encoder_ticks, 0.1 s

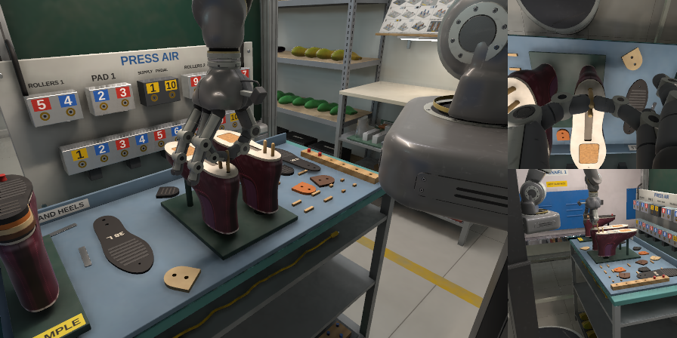R joints 30 24 40 129 -31 40 -55, 463 60 222, 0 6 -100, 33 94 5, 1, tips 0 -14 157, 30 95 176, 0 10 159, -30 94 177. Torso joints 849. Base. Camera 108 547 479, 47 -78 -42, -86 -51 -2
2384,2316,2502,3514,1693,2500,1419,1,0,-14,157,30,95,176,0,10,159,-30,94,177,849,0,0,2048

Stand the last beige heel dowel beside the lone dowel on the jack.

2378,2322,2496,3515,1687,2493,1426,0,0,6,142,30,95,176,0,-22,133,-30,94,177,849,0,0,2048
